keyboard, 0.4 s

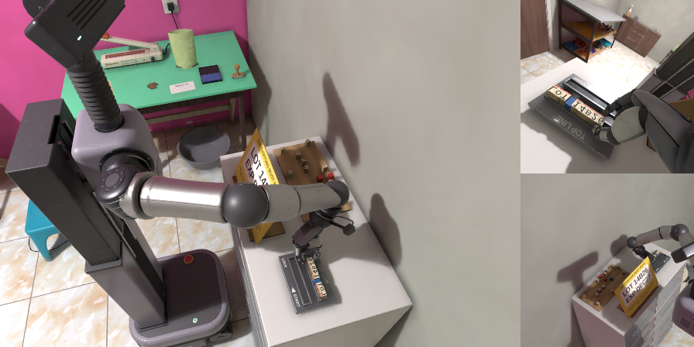R 116 855 417, 18 92 -34, -96 10 -24, 12, tips 12 22 104, 13 56 105, 6 37 58, -8 34 52. Base. Camera 899, -1 76 65, 100 2 0

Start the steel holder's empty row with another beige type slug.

> d3 r20 w37 i2 q18 j1 thumb 0 -1 0 middle 0 0 1 ring 0 0 1
